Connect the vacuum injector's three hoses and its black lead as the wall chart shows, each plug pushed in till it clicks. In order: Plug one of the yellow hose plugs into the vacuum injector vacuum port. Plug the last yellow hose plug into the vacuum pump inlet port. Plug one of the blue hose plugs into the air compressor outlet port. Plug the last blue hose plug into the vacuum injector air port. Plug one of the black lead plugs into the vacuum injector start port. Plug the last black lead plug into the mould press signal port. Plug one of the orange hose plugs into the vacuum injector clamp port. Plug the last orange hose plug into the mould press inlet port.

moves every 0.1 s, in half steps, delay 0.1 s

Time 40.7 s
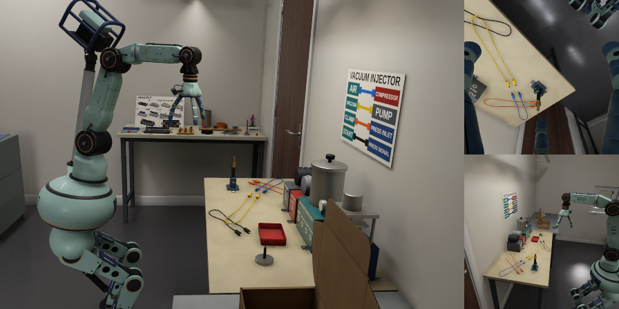C514 R459560635499600500463500593142t500418647i571541647m429541647e376505662

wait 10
B504501497
B513502490
B527503480
B540504471
B550506463
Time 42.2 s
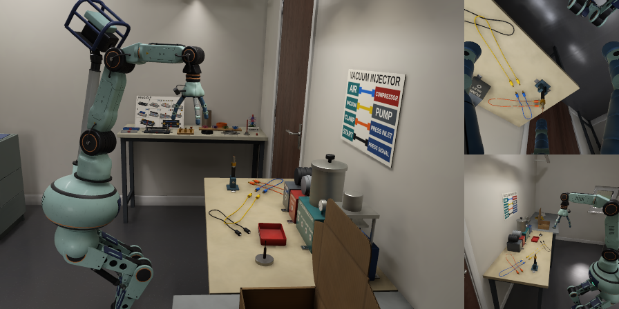C514 R466560635499600500468500595142t500418647i571541647m429541647e386505666

B556507458
B560506454
B561506454
B558506456
B553506461
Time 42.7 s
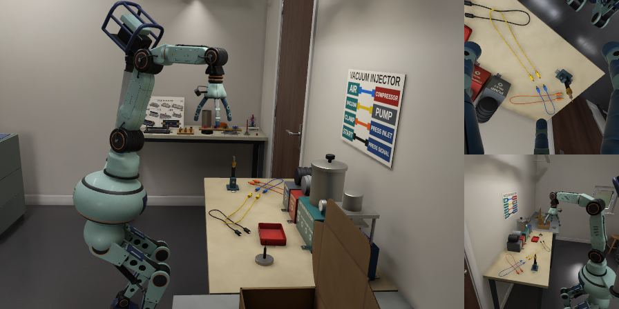C514 R490560631499600500485500599142t500418647i571541647m429541647e415505676

B544505467
B533504474
B521502483
B509501493
hold
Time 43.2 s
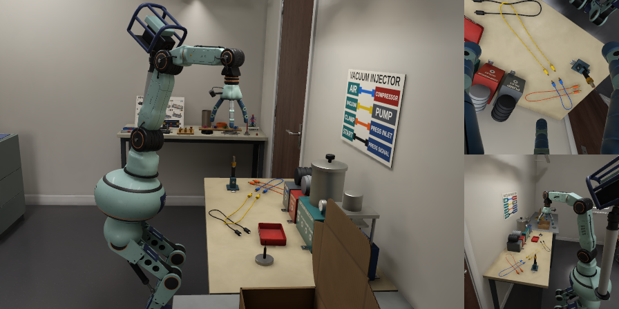C514 R501560628499600500493500600142t500418647i571541647m429541647e430505678

hold
hold
hold
hold
hold
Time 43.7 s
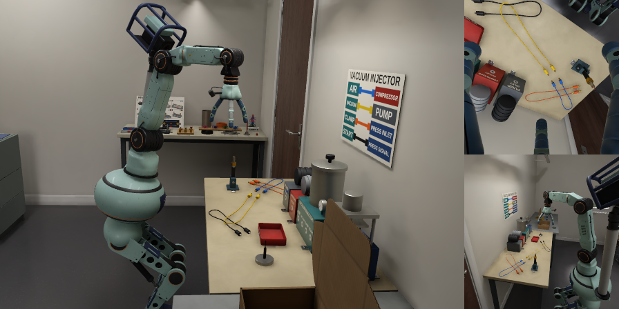C514 R500560628499600500493500600142t500418647i571541647m429541647e430505678

hold
R508518502504506502500t500512500i490494500m510494500
R516536506506512504500
R520546505510520504500t500511500i491495500m509495500
R520550507514526504500t500507499i491495499m509495499
R522554507516530506500t500506500i491495500m509495500
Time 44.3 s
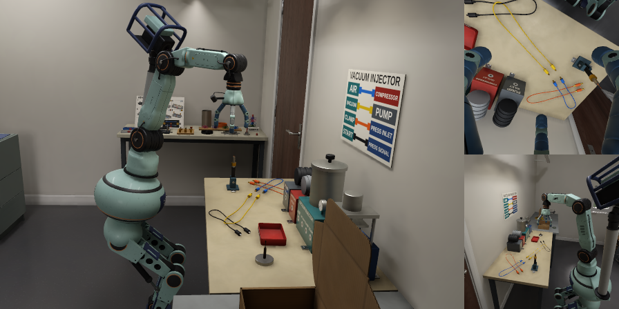C514 R504568629497600506504494600123t500431647i560535647m440535647e435507675

R524556507516532508500t500505500i491495500m509495500
R524558507516532508500t500506500i490494500m510494500
R524558507516532506500t500507500i490494500m510494500
R524558507518532505500t500508500i490494500m510494500
R522558507518532505500t500508500i490494499m510494499
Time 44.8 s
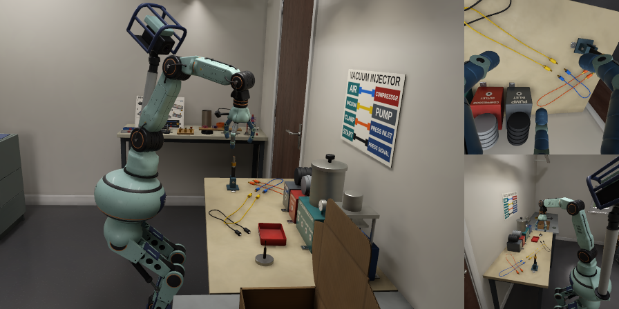C514 R510583632495597523535480592094t500441647i546526647m454526647e444512668

R524558507518532505500t500508500i490494494m510494494
R524558509516532506500t500508500i489494491m510494491
R522558507516532506500t500508500i489494487m511494487
R522558507518532507500t500511495i490495491m510494491
R522558507518532507500t500512491i491495494m510495494
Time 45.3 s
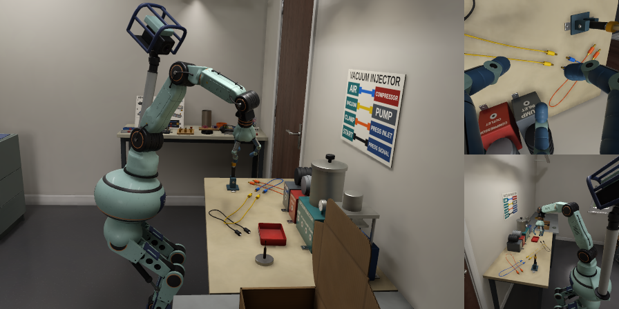C514 R516598635498593538559471575064t500452647i531518638m469518638e450516662

R524558509516532506500t500511488i491495498m509495498
R522558509516532506500t500512490i490494499m510495499
R522558509516532506500t500510494i496497500m504497500
R522558509516532506500t500508497i496497500m504497500
R522556511516532506500t500505499
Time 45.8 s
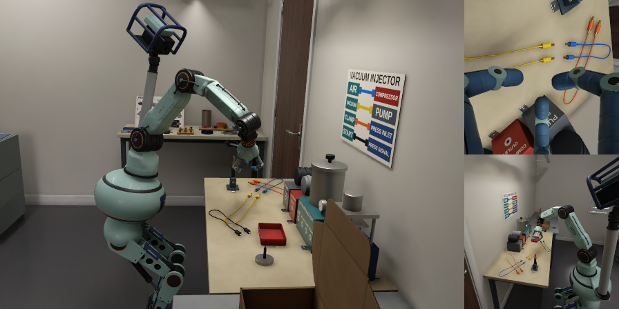C514 R522614638505585552581466548031t500470633i518510632m482510632e457524655

R522558511516532506500t500505500m502499500
R520558509516532506500t500504500
R518552509514528506500i498499499m502499499
R516548510512524504500t500507496i491495494m509495494
R516542510508514502500t500502499i497499498m503499498
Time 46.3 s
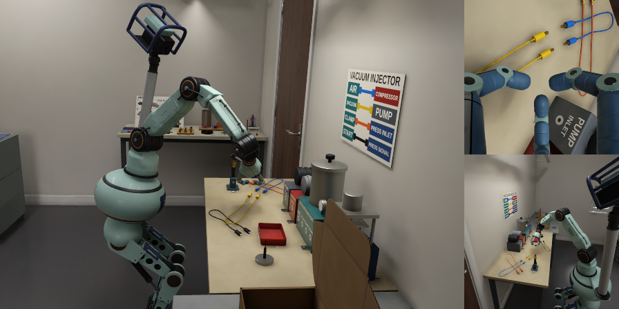C514 R529630641517577561593467515022t500478632i515508632m485509632e464532649

R514534508502506500500t500506497i492496495m507496495
R506520504t500501502i505503503m495503503
R502506500500502500500
hold
R500500500t500499501
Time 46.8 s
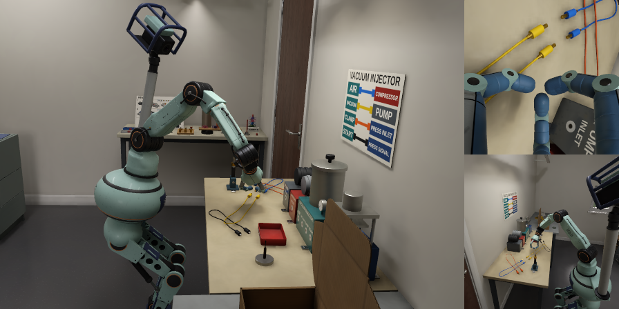C514 R531637643520576562594467509015t500483631i513507631m487508631e466535648

R500502502
R502512512
R507524524i500500501
R509536534
R511542540
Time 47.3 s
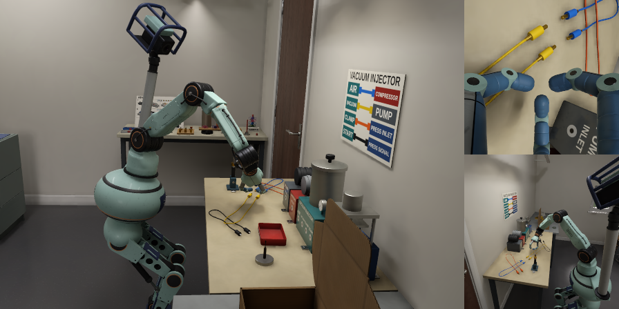C514 R532640646520576562594467509020t500482632i516509632m484509632e468537649

R511542540
R511542540
R509538532
R507532524
R504524516
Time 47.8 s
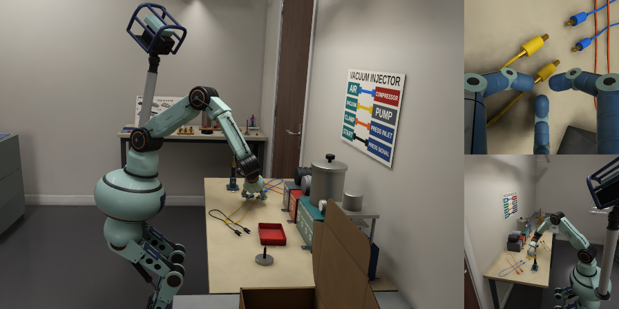C514 R535651656520576562594468510020t500482632i516509633m484509632e472540651

R504520512
R502514506
hold
Rt500499502m500500501
Rt500498503
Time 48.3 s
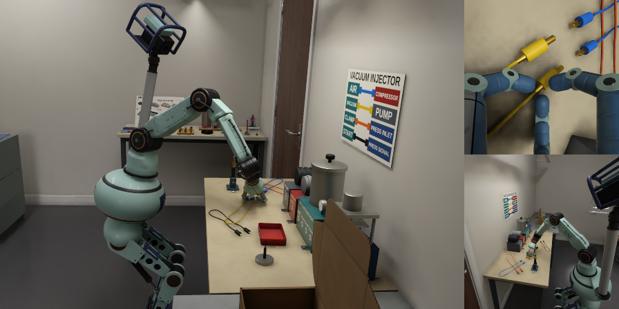C514 R535654657519576562594469510019t500483631i515509633m485509632e474542652

Rt500503502i495497500m503497501
Rt500504501m504497500
Rt500505501
Rt500504501i495497500m504497500
Rt500503501i499500500m504497500
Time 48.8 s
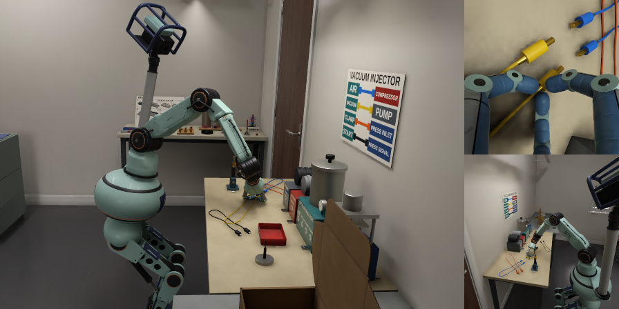C514 R535654658519576562594468510009t500489632i512506632m489507632e474542652

Rt500504500m501498500
R502510502502500498500t500503498i494497497m505497497
R502510504m505496496
Rt500503498
hold
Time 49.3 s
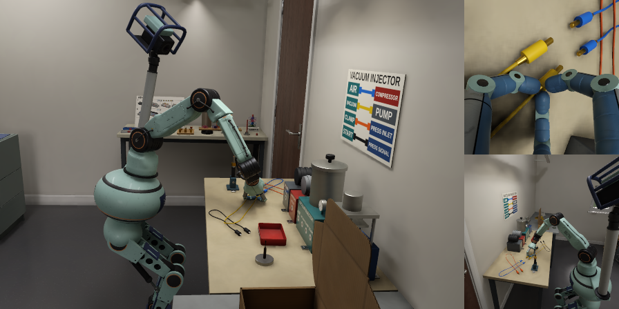C514 R535654658520576562594467509008t500489632i512506632m490507633e474542652

hold
hold
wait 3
R502506502
R500500502
R500486498
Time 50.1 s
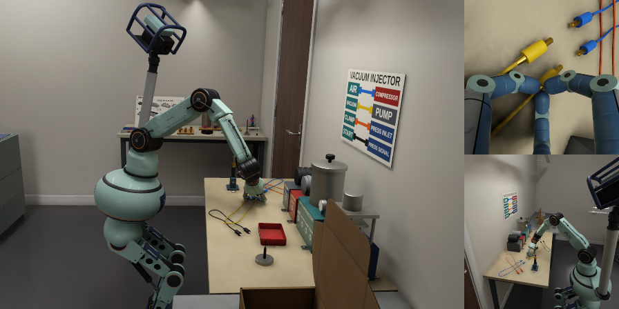C514 R535654658520576562594467509007t500489633i510506631m490506632e474542652

R498468488500502500500m505497497
R495458466500512500500t500504497i496498498m506496496
R496458446500522498500t500505497i496498498m506496496
R502468426502530498500i496498498m507495495
R507480414502536500500t500506496i496498498m507494495
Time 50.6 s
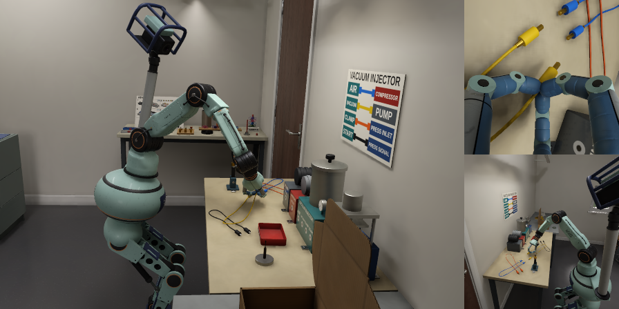C514 R535645649528575560594466498002t500490632i506503630m491506632e469537651

R509490408502538500500t500506496i496497497m508494494
R509492406502538500500t500507495i495497496m509493493
R509494406500538498500t500508495i494497496m510493492
R509494406500538498500i494496496
R509496408500538500500t500509494i493496495m511492491
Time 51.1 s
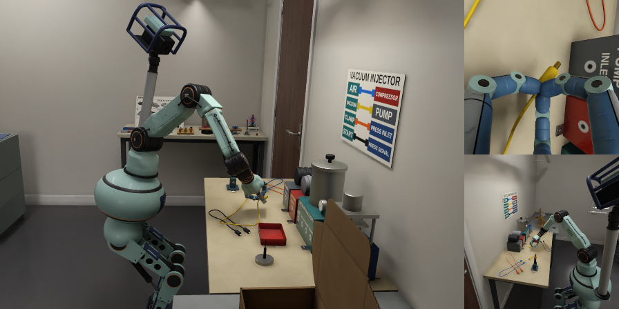C514 R539642620549574546586467461001t500491633i505503630m492507633e464538640

R511496408500538498500i492495494m512491490
R513498408500538498500t500510493m513491490
R513500408500538498500i491494493m513491489
R515500408500540498500t500511492i490494492m514490488
R515502412500538500500t500512491i489494491m515490487
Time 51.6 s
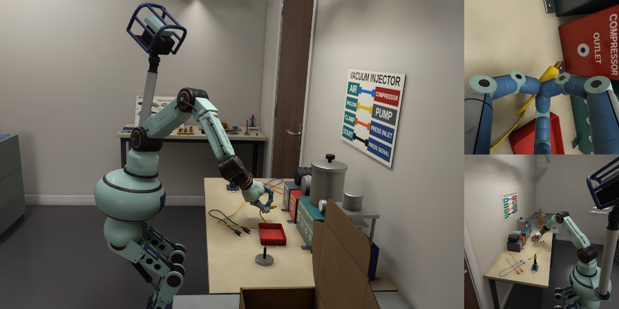C514 R543642594563573526566466433001t500491633i505503630m492506633e461542633

R517504409500538500500i489493491m515489486
R521506413498538498500t500513490i488493490m516489485
R522508421498534498500
R520510433500528498500t500514489i487492489m517488484
R520512447500518498500
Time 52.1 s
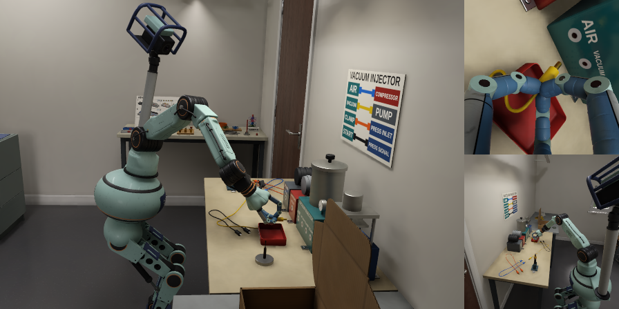C514 R548644571568573505542467415001t500491633i505503630m492507633e462550627

R519512463t500515489i486491488m519487483
R511508482498502500500t500515488i485491487m519487482
Rt500516488i485491486m520487481
Rt500517487i484490485m521486480
Rt500517486i483490484m521486479
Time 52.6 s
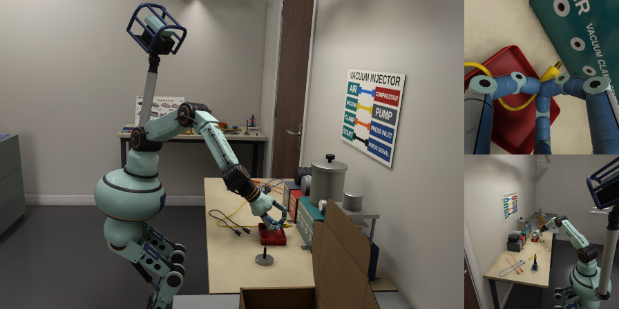C514 R551645566568573502539466414000t500491633i504503630m492507634e463554625

R502500500t500518485i483489483m522485477
R510498502500500498500
R518496503
R524496503500500498500
R524496501
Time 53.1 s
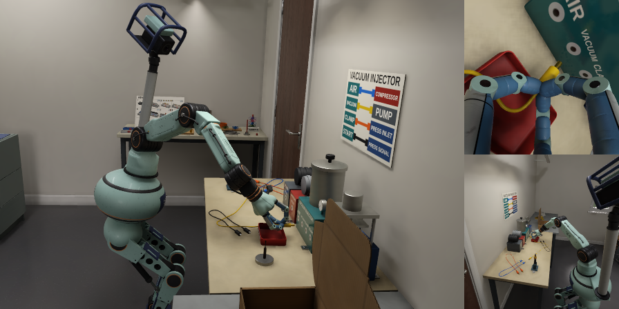C514 R555644567569572502539466414000t500491633i504503630m492507634e464555625

R522496501500500496500
R520496503
R512498502
hold
hold
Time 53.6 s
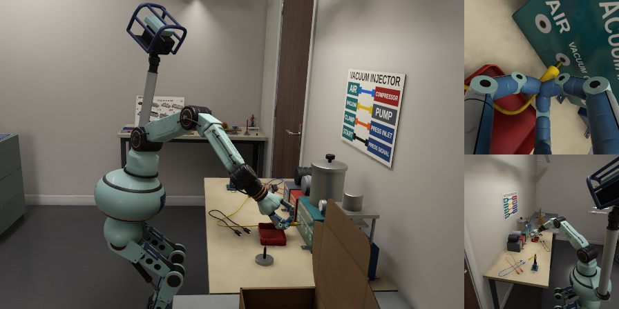C514 R559644567570571502538465414000t500491633i504503630m492507634e466557625

hold
R500500500
R502502500
R504502500
R506502500
R508500500
R510500502
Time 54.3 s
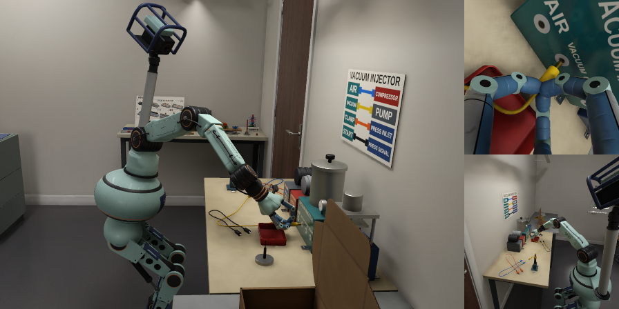C514 R559644567570571502538465414000t500491634i505503630m492507634e466558625

R510500502
R508502500
R510500500t500519484i481488481m524484475
R512500502t500521481i479487477m526483471
R514500502500502500500t500523479i477486474m528482467
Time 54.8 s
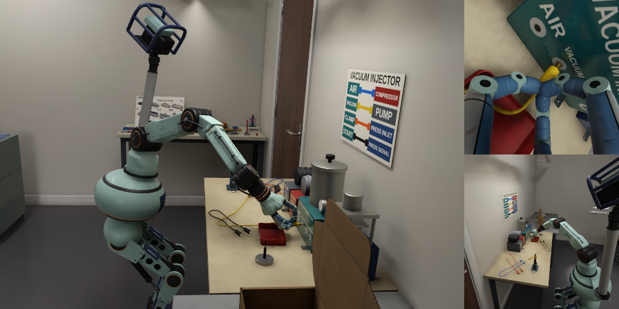C514 R561644567570571502538465414000t500491634i504503630m492506634e467560625

R516500502t500524477i476486471m528482464
R516498502500500500500i476486472
R518498501
R520498501
R524498503
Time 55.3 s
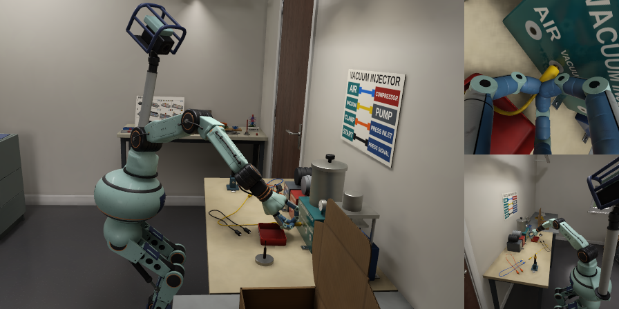C514 R563644567570572502538465414000t500491633i504503630m492506634e468561625

R522500503
hold
hold
R506500500t500522480i479487476m526483469
R498500500t500511489i490494489m515490483
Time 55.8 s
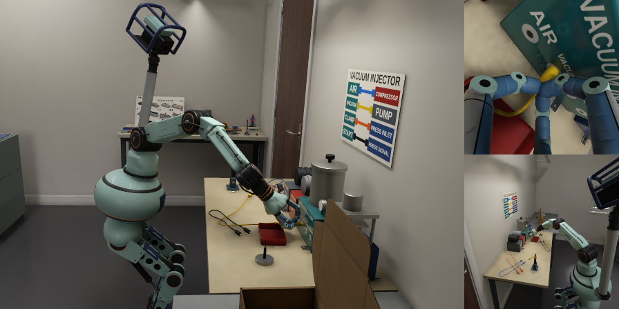C514 R564644567570572502538465414000t500491633i504503630m492506634e468562625

R498500500t500496497i505502500m499499495
R498500500t500491500i511506503m492503499
Rt500490501i513507504m491503500
R494496500t500493501i509505503
R484482500t500498500i504502501m497501501
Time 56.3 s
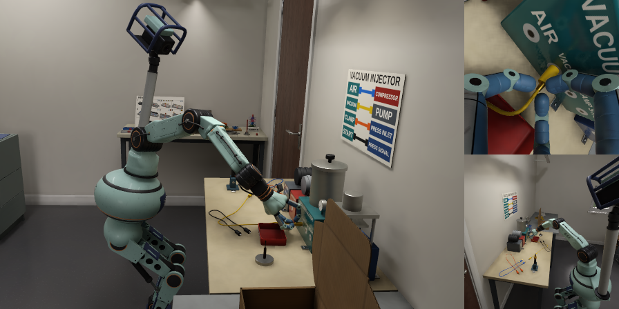C514 R563643567570571502538465414020t500482633i515509632m484509633e468560625

R470464505500498500500
R457454521500490500500
R451456541500482502500m501500500
R452470563500472504500
R452482581500464504500
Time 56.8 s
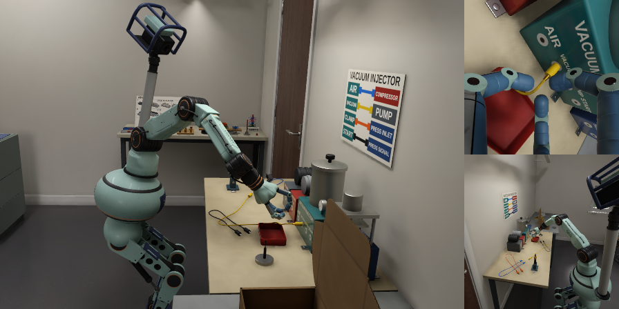C514 R552633576569572510548465420020t500482633i516509633m484509633e462546630

R457492589500462502500
R461498591500462502500
R463502591500462504500
R465504595500460504500
R467506595500462504500
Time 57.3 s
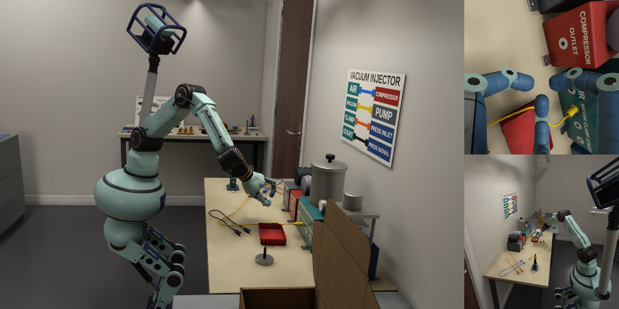C514 R542632598562573530571465439020t500482633i516509633m485509633e459537636

R467510595500462504500
R469510597500460502500
R469512595500460502500
R469512597500460504500
R469512597500462504500
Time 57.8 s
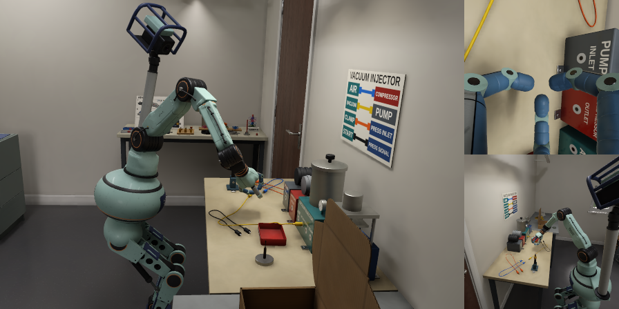C514 R531635628544574550590466471020t500482633i516509633m485509633e459530645

R471516593500462502500
R473518591500462502500
R478524581498466502500
R484530566498474502500
R489532548500484502500
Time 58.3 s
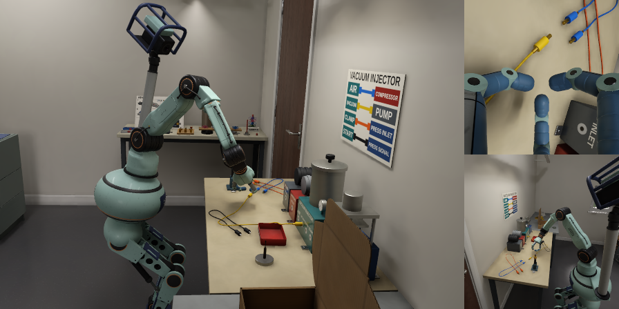C514 R524640649527576559594467499020t500482633i516509633m485509633e461529651

R495528530
R498516514
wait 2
R500500500
R500502502
R504510510500502500500
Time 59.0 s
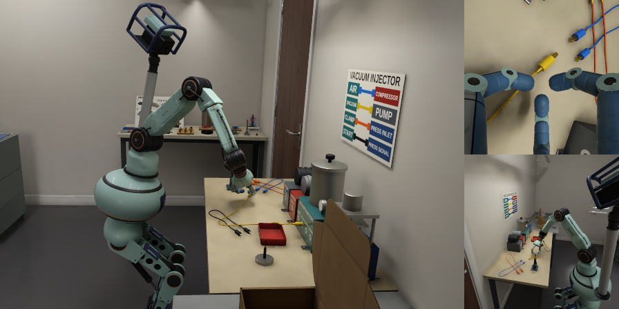C514 R523644655524576561595467503020t500482633i516509633m485509633e464530653

R509518518
R511524522500504498500
R509526524
R507526520500502500500
R506524516
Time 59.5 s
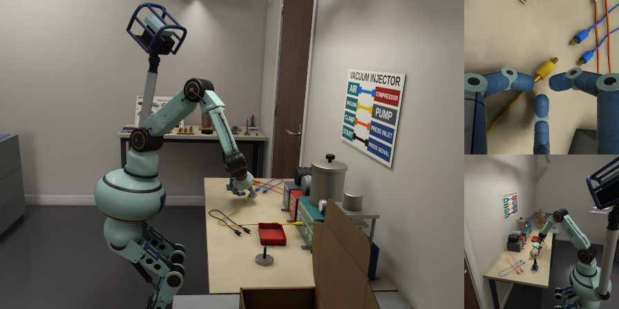C514 R525649659526575560594467501020t500482633i516509633m485509633e467532654

R506518510
R504514506
R500508504
hold
hold
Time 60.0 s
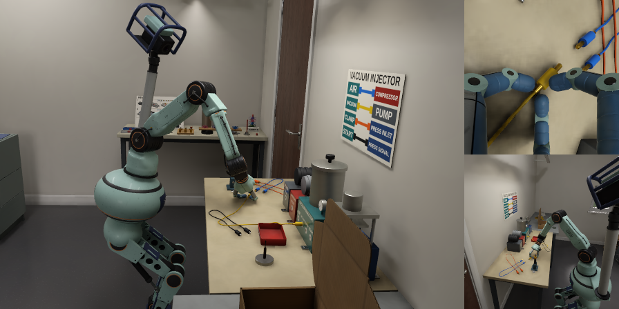C514 R526653662526576560595468500019t500483632i516509633m485509633e469535654

Rt500504501i496498500m505497500
R502506502
Ri496498500
Rt500504501i495498500m505497500
Rt500504501i496498500m505497500
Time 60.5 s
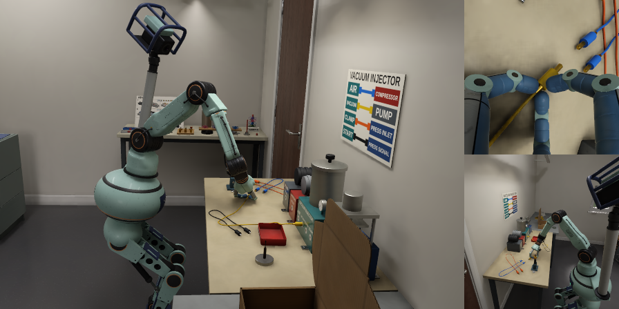C514 R526654662526576560595468500009t500488632i512507633m490506633e469535654

Rt500504501i498499500
Rt500503497i494497496m506497495
hold
hold
R500504502
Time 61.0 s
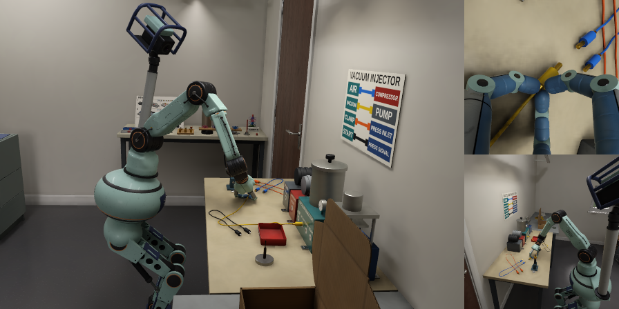C514 R526654662526575560594467500007t500489633i511506632m491506633e469535654

hold
Rt500504497m506496495
Rt500505496i495497498m507495494
hold
Rt500506495i495496498m508494493
R500500502t500507495m509493492
R500494500
R498480496t500508494i494496498m511493491
R498466490500502500500t500508495i493496496m511493491
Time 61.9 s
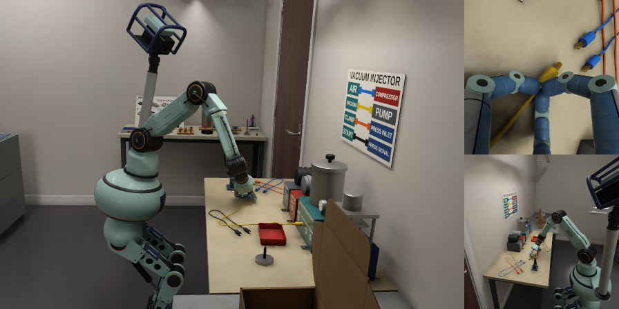C514 R526653662526575560594467500002t500490632i507503629m492506632e469535654

R500464486500512500500i493496495m512492490
R503466480502520500500t500509494i492496495
R507472476502528500500t500510493i492496494m513491489
R513478474502532498500i491495494m514491489
R517484473500534498500t500511493i490495493m515490488
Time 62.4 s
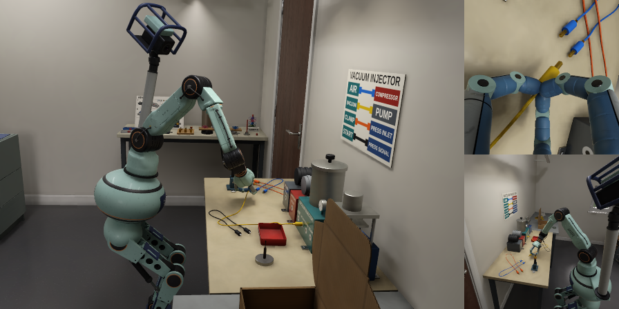C514 R528644657536575555593467484001t500490632i505503629m492506633e462527656

R519490471500536500500t500511492i490494492m515489487
R521492471502536500500t500512491i489494491m516489485
R521494473502534498500t500513490i488493490m517488484
R521498473500534498500
R523498473500536498500t500514490i487493489m518488483
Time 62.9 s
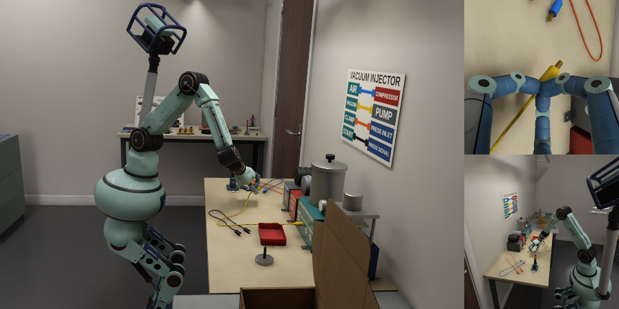C514 R534641649553574541582467454001t500491633i505503629m493506633e460525657

R525500475500536500500t500514489i486492488m519487482
R525502475500536500500t500515488m519487481
R525504475500536498500i485491487m520486480
R525504477500534498500t500516487i484491486m521486479
R527506479500534498500
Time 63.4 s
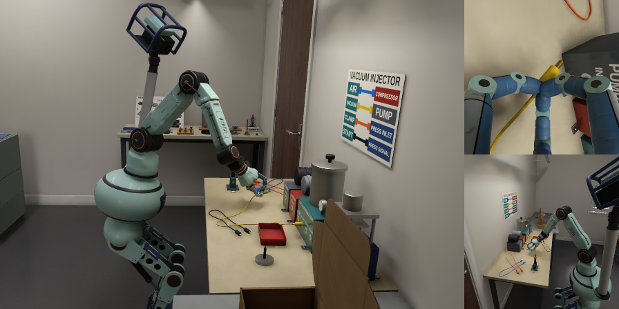C514 R541642641564574522562467429000t500491633i505503630m493506634e461525659

R527506479500534498500t500517486i483491484m522486477
R523508481500530500500t500518486i483490484m522485477
R524508483500526500500t500518485i482490483m523485476
R528510483500516498500m524484475
R528510485498508498500t500519484i481489482m524484474
